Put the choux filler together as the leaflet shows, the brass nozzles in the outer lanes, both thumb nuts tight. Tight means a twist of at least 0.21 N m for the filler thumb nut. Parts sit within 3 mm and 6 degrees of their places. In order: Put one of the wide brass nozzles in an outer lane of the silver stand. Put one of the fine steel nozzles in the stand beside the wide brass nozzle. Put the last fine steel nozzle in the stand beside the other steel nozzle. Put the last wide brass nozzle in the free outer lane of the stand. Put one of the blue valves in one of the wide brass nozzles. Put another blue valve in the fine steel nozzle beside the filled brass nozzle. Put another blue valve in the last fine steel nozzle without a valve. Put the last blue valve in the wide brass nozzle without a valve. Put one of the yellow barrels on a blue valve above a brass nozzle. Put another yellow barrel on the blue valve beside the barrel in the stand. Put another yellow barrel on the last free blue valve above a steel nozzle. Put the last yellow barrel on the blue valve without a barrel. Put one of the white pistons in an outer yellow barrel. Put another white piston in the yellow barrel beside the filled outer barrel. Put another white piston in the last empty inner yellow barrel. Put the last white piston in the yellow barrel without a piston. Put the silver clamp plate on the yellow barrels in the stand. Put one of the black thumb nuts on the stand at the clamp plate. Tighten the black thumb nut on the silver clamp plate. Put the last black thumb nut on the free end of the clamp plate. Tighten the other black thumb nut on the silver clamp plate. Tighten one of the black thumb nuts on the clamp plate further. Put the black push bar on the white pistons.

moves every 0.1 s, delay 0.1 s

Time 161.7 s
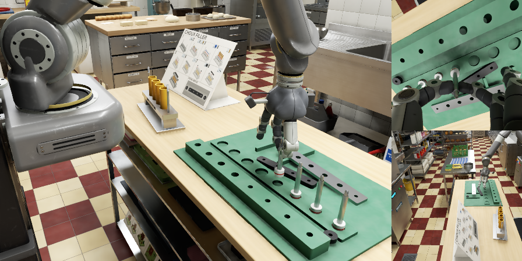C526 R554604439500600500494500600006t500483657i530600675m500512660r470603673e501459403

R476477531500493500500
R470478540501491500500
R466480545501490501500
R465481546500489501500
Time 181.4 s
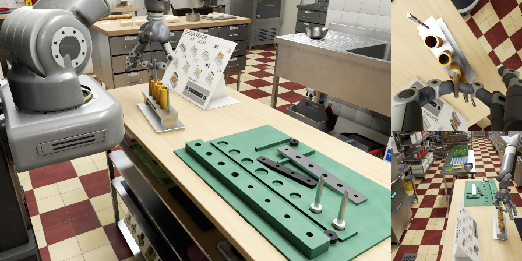C526 R460585562494600500402494521006t500483657i530595676m500512659r470595676e476479471

R500504500
R500504500
R500505500
R500505500
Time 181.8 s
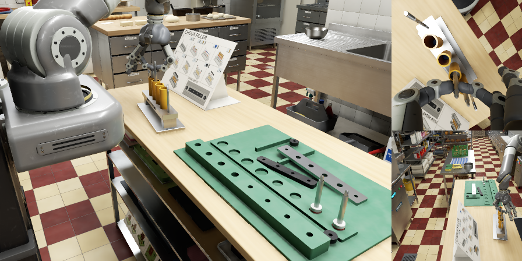C526 R460587562494600500402494521006t500483657i530595676m500512659r470595676e476480472

R500505500
R500505499
R500505499
R500505500
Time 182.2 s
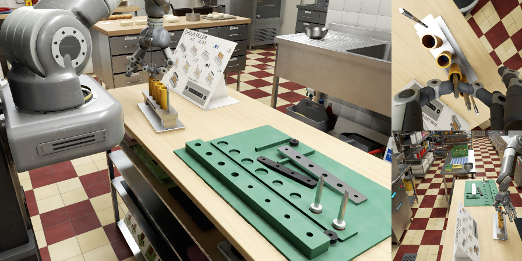C526 R460590562494600500402494521006t500483657i530595676m500512659r470595676e477481472

R500504500
R500503500t500509496m500482488
hold
hold
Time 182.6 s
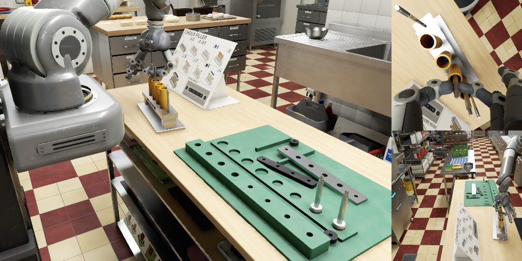C526 R460592562494600500402494521006t500483657i530595676m500512659r470595676e477482473

hold
Rt500505498m500490495
R500500500500501500500t500500499m500499500
Rt500498500m500501500
R500499500500499500500t500497500m500502500
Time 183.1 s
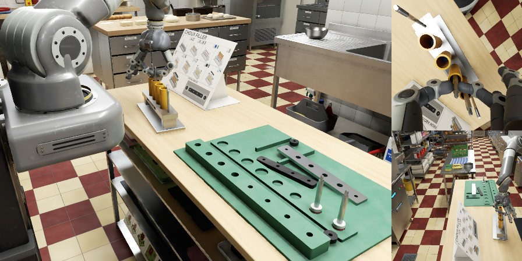C526 R460592562494600501403494522008t500482657i530595676m500513660r470595676e477482473

R500494499t500496500m500503500
R500488499t500492500i500508496m500509500r500509496
R500480500t500492500i500516491m500510500r500517491
R500475500t500495500i500517491r500517490
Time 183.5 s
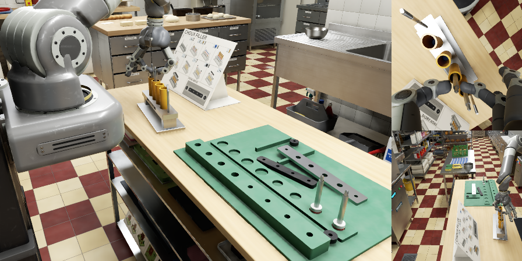C526 R460588562494600501402494521019t500476657i530599674m500518660r470599674e477480472

R501478499i500516490r500516489
R502483497500501500500i500513490r500514489e502493494
R506486492500502500500i500511491r500511492
R511485485500503500500r500507495
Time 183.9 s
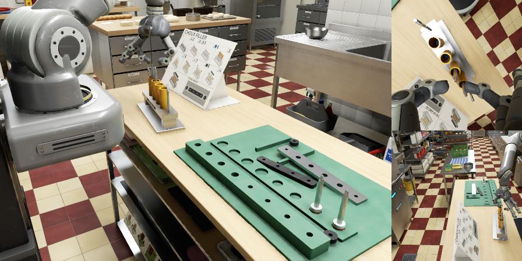C526 R461579562494600501403494522028t500473657i530618662m500524660r470619661e476476469

R517486474500504500500i500505496r500503497
R524488465499506500500r500501499
R530491458499508500500r500501499
R533494454500509500500r500504496
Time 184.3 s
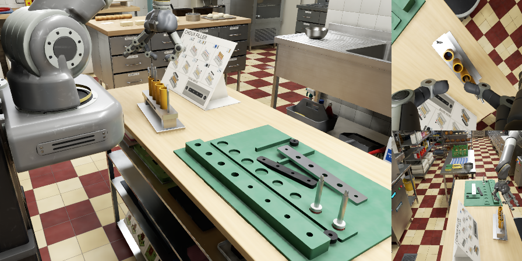C526 R469573549495600501405494529028t500473657i530624657m500524660r470622660e480467459

R534496452499510500500
R535497451499511499500r500503497
R535499452499512499500r500504496
R535500452499512500500r500504496e504484465
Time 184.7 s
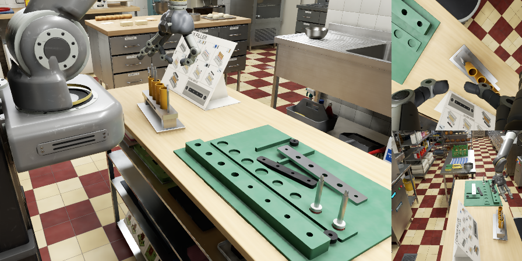C526 R485572527496600503410495544028t500473657i530624657m500524660r470622659e483456441

R536501452499512500500
R536502452499513500500
R534503452499513500500
R534503452499513499500
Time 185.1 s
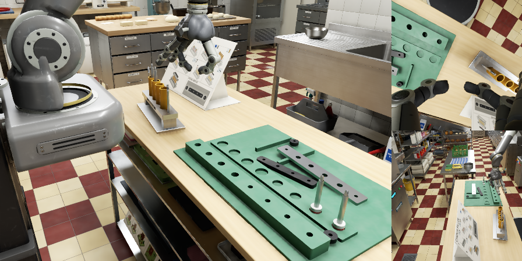C526 R501573506497600503421496561028t500473657i530624657m500524660r470622659e483449426

R536504452499514499500
R536504452499514500500
R535505453499514500500
R535506453499514499500
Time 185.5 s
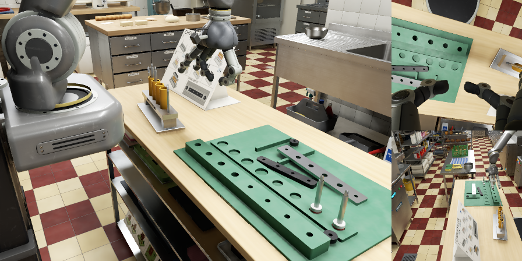C526 R517574484498600503436496577028t500473657i530624657m500524660r470622659e481445415

R535506453499513499500
R535507452499513500500
R535508453499513500500
R535509453499513499500
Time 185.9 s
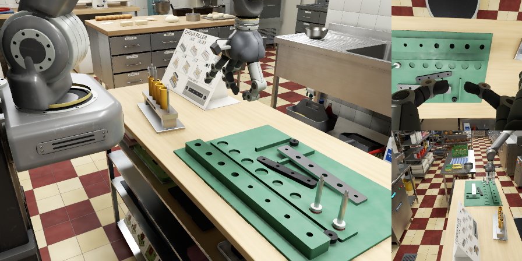C526 R532578463499600503453497588028t500473657i530624657m500524660r470622659e482444407

R535509454499513499500
R535509454499512500500
R535511453499511500500e516511483
R535513453499511499500e517512482
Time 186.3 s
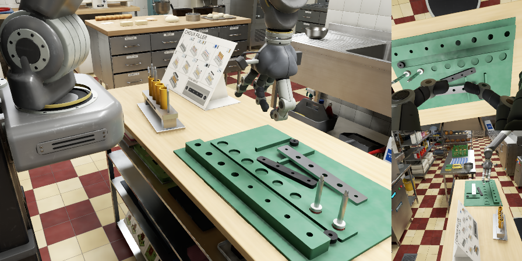C526 R548582442499600502471498596028t500473657i530624657m500524660r470622659e486447400

R534514454499511499500
R533516455499510499500
R532519458499508499500
R529521463499507499500
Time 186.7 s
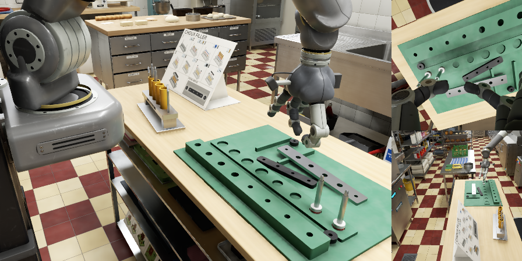C526 R563589421499600501487499599028t500473657i530624657m500524660r470622659e495453392

R521522473499505499500
R513522482499503499500
R506519492
R502514498
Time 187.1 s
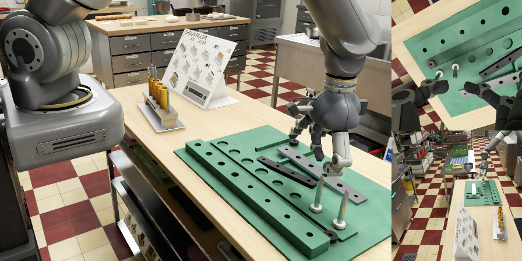C526 R572599410500600500494500600028t500473657i530624657m500524660r470622659e503461387

R500507500
hold
R499500501500500500500
hold
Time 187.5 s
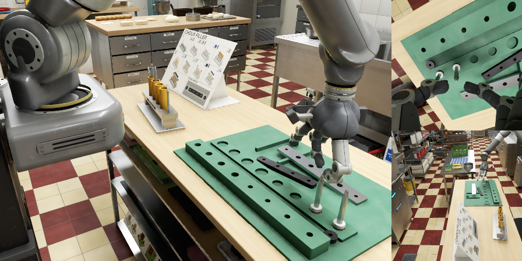C526 R572601410500600500494500600028t500473657i530624657m500524660r470622659e505463387

hold
R500505500
R499511500
R499518501501501500500
R499522501
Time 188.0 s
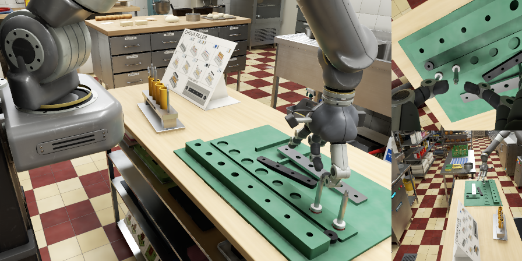C526 R572605410500600500494500600028t500473657i530624657m500524660r470622659e506464387

R500519500
R500514499
hold
R500502500
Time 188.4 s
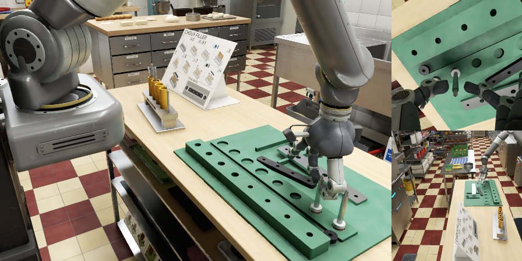C526 R571613410500600501495499600028t500473657i530624657m500524660r470622659e510469387

hold
hold
R500499500t500504500m500496500r500503498
Rt500505500m500495500
hold
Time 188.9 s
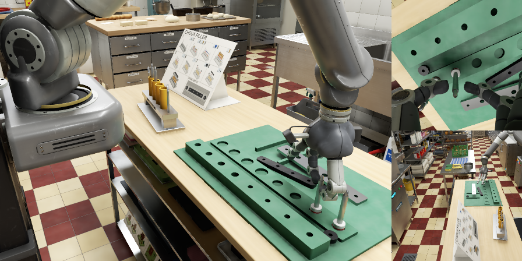C526 R572613410500600501495499600027t500473657i530624657m500524660r470623659e510469387

Rt500504500m500495500
Rm500495500
Rt500503500m500495500
Rt500503500m500495500
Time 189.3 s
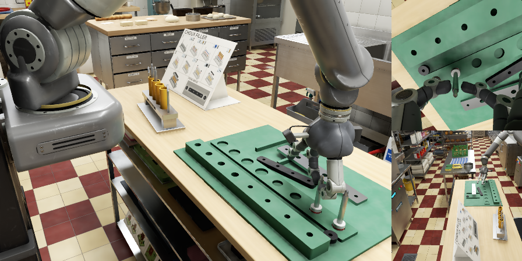C526 R572613410500600501495499600016t500478658i530624657m500518660r470624657e510469387

Rt500504500m500495500
Rt500504500m500495500
Rt500501499m500498499
Rt500505497i500495504m500491495r500495504
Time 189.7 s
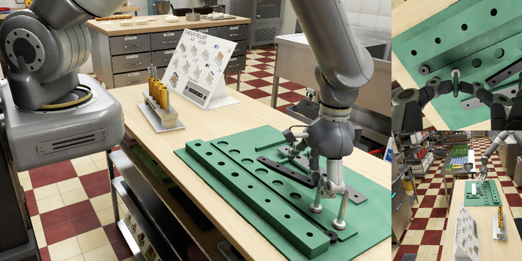C526 R572613410500600501495499600009t500481658i530624657m500513661r470625657e510469387

Rt500509494i500493506m500485490r500493506
Rt500510494i500492506m500483489r500493506
R500497500t500511494i500492506m500482489r500492506
R500493500t500511495i500492506m500483490r500492506
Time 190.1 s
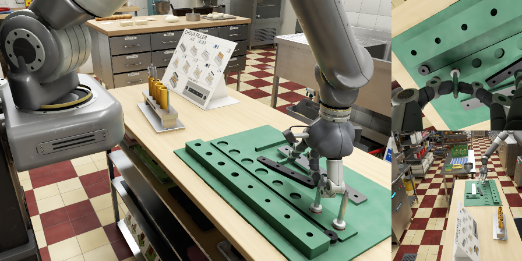C526 R571613410500600501495499600006t500482656i530617663m500511659r470618662e510469387

R500489500i500492505r500492506
R499487500i500492505r500492505
R499488500i500492505r500492505
R500491500i500492505m500482490r500492505
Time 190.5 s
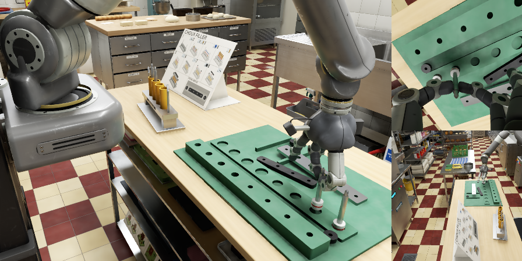C526 R571608410500600501495499600006t500483657i530608669m500512659r470608669e508467387

Ri500492504r500492505
Ri500491504r500493504
hold
hold
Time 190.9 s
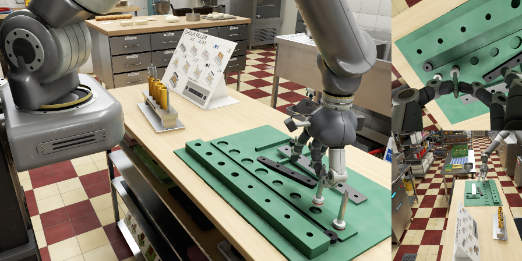C526 R572606410500600501495499600006t500483657i530598674m500511659r470599675e507466387

R499494501
R497487504500499500500
R492482511500497500500
R487479520500496500500
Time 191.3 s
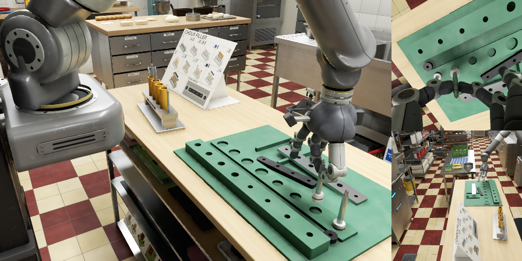C526 R570602411500600501493499600006t500483657i530596675m500511659r470598675e505464387

R480477531500494500500
R473478538500493501500
R469479543500491501500
R467481546500489500500
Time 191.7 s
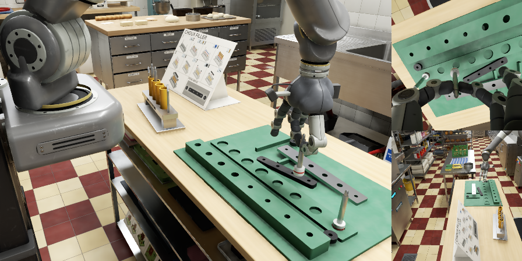C526 R561593426500600501484499599006t500483657i530596675m500511659r470598675e498456393

R466482548500488500500
R466483547500488501500
R466485546501488501500
R466485547501487501500e488493511
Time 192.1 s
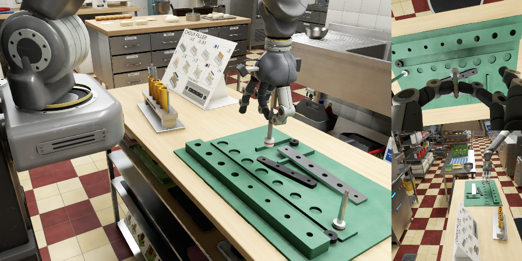C526 R545585447500600501466499594006t500483657i530596675m500511659r470598675e489449401

R465485547501486501500
R466486547501486501500
R465487547501486501500
R465487547501485501500
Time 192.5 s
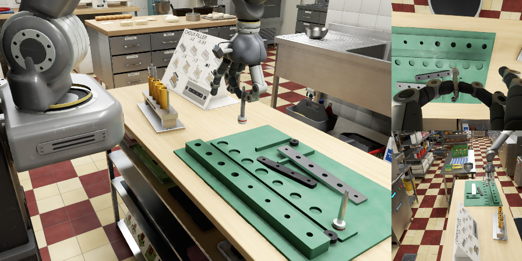C526 R530578468499600502446498584006t500483657i530596675m500511659r470598675e484446407

R464487547501485501500
R465487547501486501500
R465488547500486501500
R464489547500485501500
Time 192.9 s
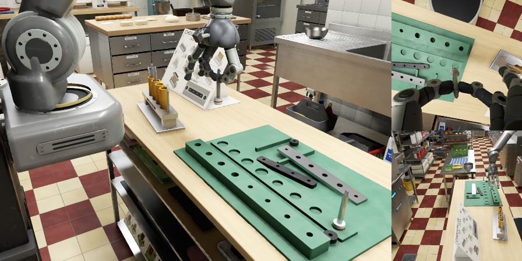C526 R514573490498600502429497570006t500483657i530596675m500511659r470598675e481445415

R463490547501485501500
R463491547501486501500
R464492547501487500500
R463493547501487500500
